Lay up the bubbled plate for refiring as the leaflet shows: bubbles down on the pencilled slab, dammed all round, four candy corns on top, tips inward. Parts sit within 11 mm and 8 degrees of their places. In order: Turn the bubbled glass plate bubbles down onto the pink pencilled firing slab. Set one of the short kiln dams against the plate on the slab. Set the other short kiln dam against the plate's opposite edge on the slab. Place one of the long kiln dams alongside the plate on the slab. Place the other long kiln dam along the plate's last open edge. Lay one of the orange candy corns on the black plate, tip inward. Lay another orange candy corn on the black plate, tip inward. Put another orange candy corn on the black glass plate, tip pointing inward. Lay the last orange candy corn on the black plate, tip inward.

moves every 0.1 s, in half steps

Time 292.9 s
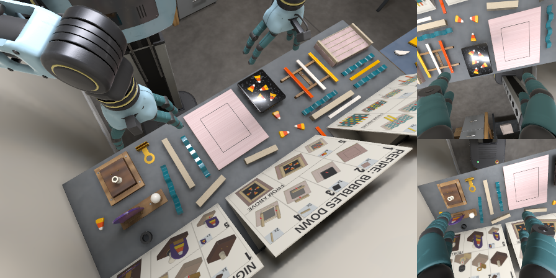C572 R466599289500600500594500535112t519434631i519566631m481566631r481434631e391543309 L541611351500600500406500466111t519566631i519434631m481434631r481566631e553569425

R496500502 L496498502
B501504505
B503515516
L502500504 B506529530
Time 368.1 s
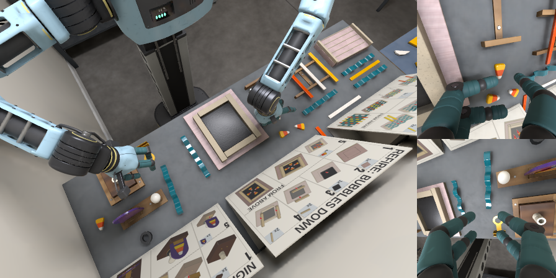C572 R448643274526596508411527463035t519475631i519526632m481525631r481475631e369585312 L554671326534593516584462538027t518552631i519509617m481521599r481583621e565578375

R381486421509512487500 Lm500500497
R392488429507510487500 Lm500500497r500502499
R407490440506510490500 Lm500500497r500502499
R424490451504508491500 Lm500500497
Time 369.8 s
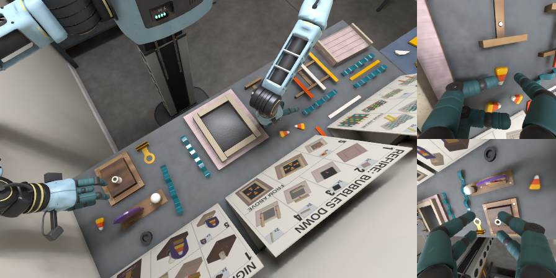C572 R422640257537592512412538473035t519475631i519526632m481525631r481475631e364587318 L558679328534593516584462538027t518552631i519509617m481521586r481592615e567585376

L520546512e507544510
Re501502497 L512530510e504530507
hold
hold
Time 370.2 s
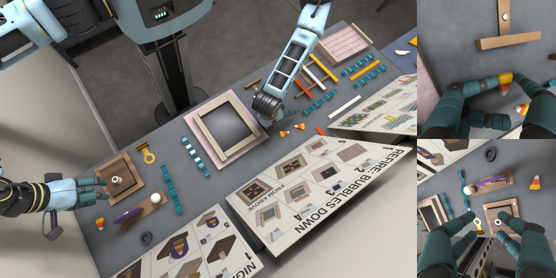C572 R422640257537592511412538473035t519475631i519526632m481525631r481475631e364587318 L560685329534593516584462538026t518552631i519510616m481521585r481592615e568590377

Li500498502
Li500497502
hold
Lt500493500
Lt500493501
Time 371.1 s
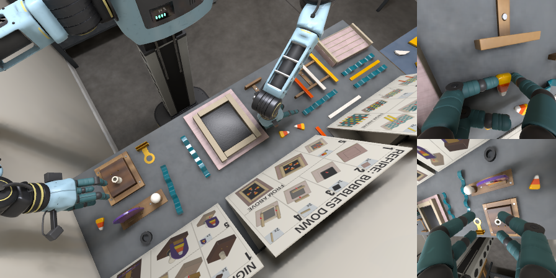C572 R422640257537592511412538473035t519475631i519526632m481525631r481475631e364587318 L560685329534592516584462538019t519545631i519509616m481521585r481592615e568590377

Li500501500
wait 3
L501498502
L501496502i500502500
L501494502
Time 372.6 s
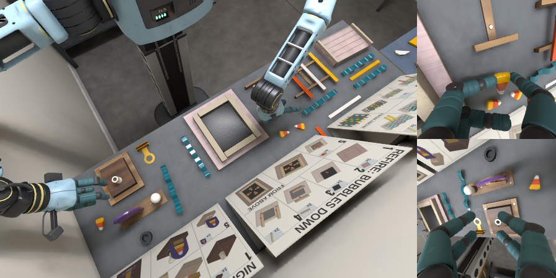C572 R422640257537592512412538473035t519475631i519526632m481525631r481475631e364587318 L556673329533594512590465526020t519544631i519508619m481521585r481592615e570584380

L424468505504568516500
L420482505503574514500
L417490504503576514500
L418494506502578513500
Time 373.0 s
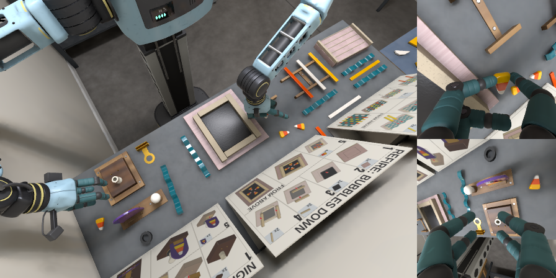C572 R422640257537592512412538473035t519475631i519526632m481525631r481475631e364587318 L543670329528596501595472487020t519544631i519508619m481521585r481592615e571581380

L416494507499578512500e491486491
L416494507497578508500e490486489
L418494506496578506500
L422494506495574503500
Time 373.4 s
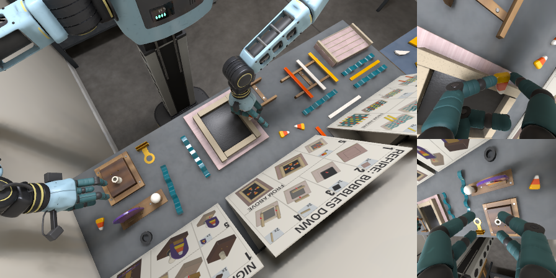C572 R422640257537592512412538473035t519475631i519526632m481525631r481475631e364587318 L529669329521597489582476448020t519544631i519508619m481521585r481592615e569579379

L428496505496568502500
L437496505496558500500
L446496505496548500500
L460496505495538498500
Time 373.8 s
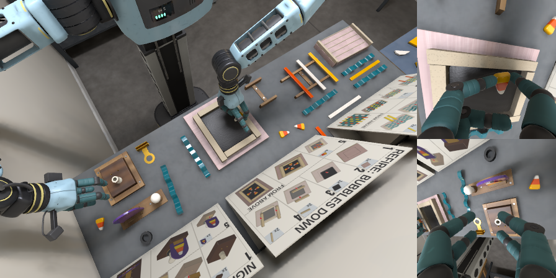C572 R422640257537592512412538473035t519475631i519526632m481525631r481475631e364587318 L519669329517597480561474425020t519544631i519508619m481521585r481592615e566578376

L469498505497528499500
L482498505497518499500
hold
hold
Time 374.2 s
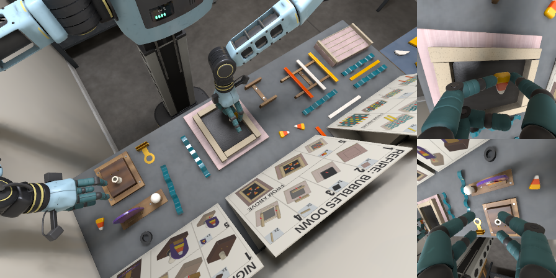C572 R422640257537592512412538473035t519475631i519526632m481525631r481475631e364587318 L516669330515596478553473420020t519544631i519508619m481521585r481592615e565578375

hold
L501500502
hold
L501508502500498500500
L501520502500494500500
L501532502e489516488
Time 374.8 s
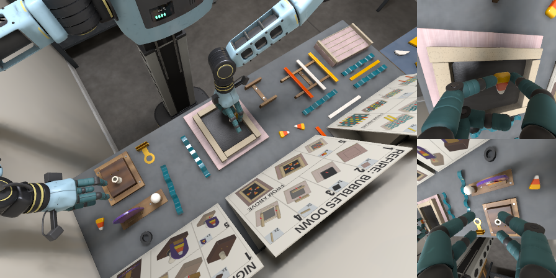C572 R422640257537592512412538473035t519475631i519526632m481525631r481475631e364587318 L516670329515596478554473420020t519544631i519508619m481521585r481592615e565579375

L501540502498494501500
L501540502498494501500
L500534504
L500524504
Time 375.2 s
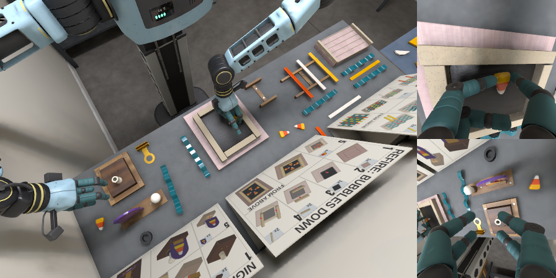C572 R422640257537592512412538473035t519475631i519526632m481525631r481475631e364587318 L516676329516596478556473422020t519544631i519508619m481521585r481592615e564582373

hold
hold
hold
hold
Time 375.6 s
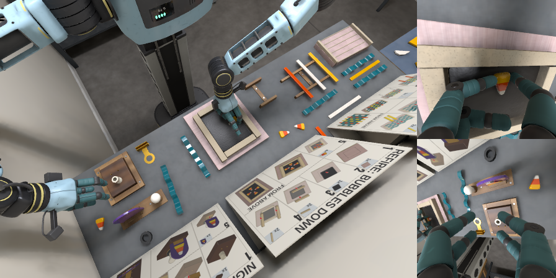C572 R422640257537592512412538473035t519475631i519526632m481525631r481475631e364587318 L516678329516596478556473422020t519544631i519508619m481521585r481592615e564583373

Lt500506499i500502498
Lt500507499
Lt500507499i500503498
Lt500503500
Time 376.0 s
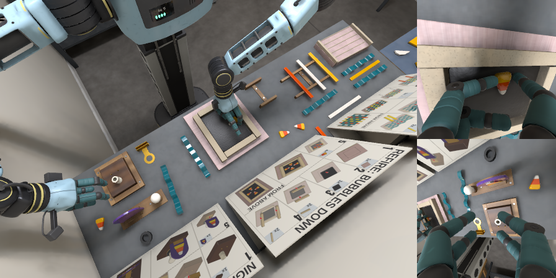C572 R422640257537592512412538473035t519475631i519526632m481525631r481475631e364587318 L516678329516596478556473422025t519550631i519509618m481521585r481592615e564583373

Li500500499
Lt500501501i500499500
hold
hold
Li500499500
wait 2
L506478504500502500500
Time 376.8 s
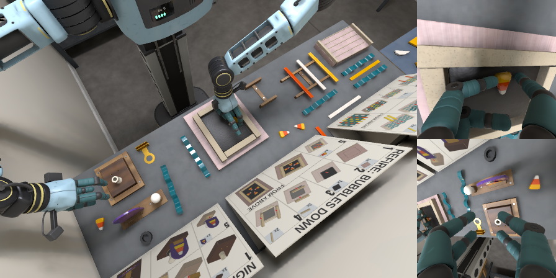C572 R422640257537592512412538473035t519475631i519526632m481525631r481475631e364587318 L516678329516596478556473422027t519552631i519509617m481521585r481592615e564583373

L517458503500504500500
L550446506497514499500
L588448509497522499500
L621464512496530500500e570456597
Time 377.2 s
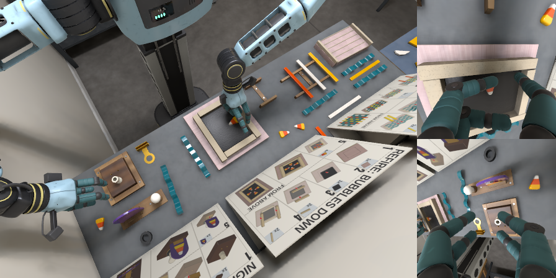C572 R422640257537592512412539473035t519475631i519526632m481525631r481475631e364587318 L525670330514596476550472418027t519552631i519509617m481521585r481592615e569578379

L639476512496534500500e575476617
L646486513495538498500e573508631
L650492513494538496500e569536644
L653494514494538496500e553542639
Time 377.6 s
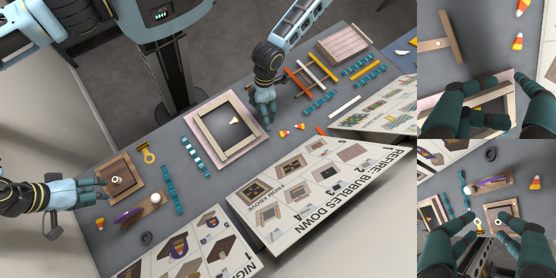C572 R422640257537592512412538473035t519475631i519526632m481525631r481475631e364587318 L547668331508595470532469410027t519552631i519509617m481521585r481592615e581577399

L654496516493538495500e535530621
L647498515491536496500e521524604
Re502502499 L636500516491534496500e512524586
L619506513491530496500
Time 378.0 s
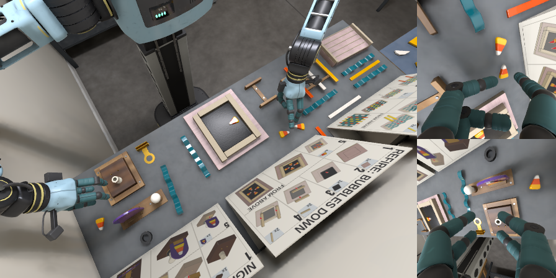C572 R422640257537592512412538473035t519475631i519526632m481525631r481475631e364586318 L570667333503594465514465407027t519552631i519509617m481521585r481592615e586582417

L600510512494524496500
L573518507495518496500
L548522507496512497500
L527518504
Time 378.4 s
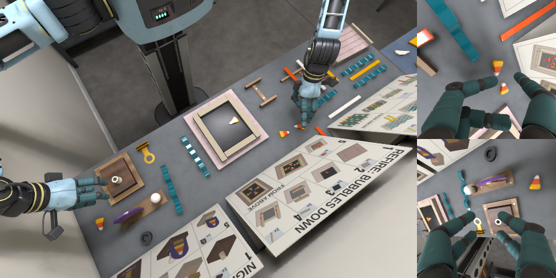C572 R422640257537592511412538473035t519475631i519526632m481525631r481475631e364587318 L582670334501593462504462407027t519552631i519509617m481521585r481592615e586585423

hold
hold
hold
hold
L504494503513502498500
